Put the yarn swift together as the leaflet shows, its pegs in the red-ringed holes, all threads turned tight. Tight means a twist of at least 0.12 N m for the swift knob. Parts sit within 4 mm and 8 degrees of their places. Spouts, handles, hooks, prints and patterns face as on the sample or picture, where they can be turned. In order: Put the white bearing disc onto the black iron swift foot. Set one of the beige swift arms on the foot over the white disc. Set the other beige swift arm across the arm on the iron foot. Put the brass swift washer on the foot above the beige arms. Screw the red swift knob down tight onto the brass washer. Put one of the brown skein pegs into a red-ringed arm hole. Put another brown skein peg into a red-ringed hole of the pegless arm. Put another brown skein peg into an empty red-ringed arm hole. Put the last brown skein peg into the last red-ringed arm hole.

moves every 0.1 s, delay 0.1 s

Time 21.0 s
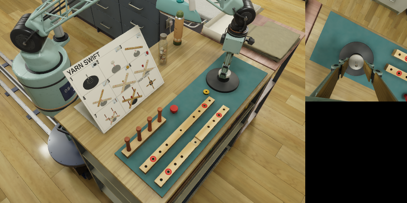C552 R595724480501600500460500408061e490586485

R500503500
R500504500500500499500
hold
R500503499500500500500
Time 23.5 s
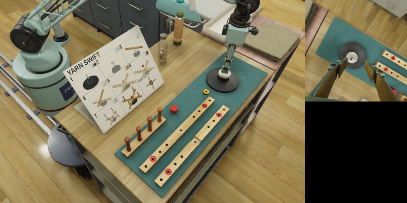C552 R592706472501600501469501405067e483575481

R477508451500483501500
R477509451499483501500
R477509452499483501500
R477509453499484501500
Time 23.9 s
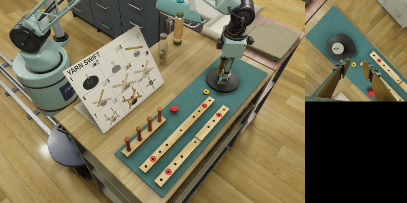C552 R582708451500600501495501400053e477571469

R477510452499484501500
R477509452499483500500
R477509452499483500500
R477510452499483501500
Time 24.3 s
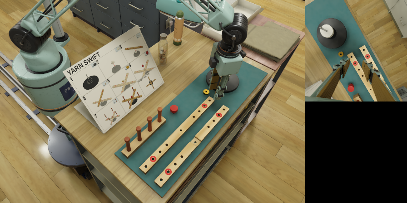C552 R571711430500600501521501402053e473569457

R478509452499483501500
R477509452498483500500
R477510453498484500500
R477510453499484500500
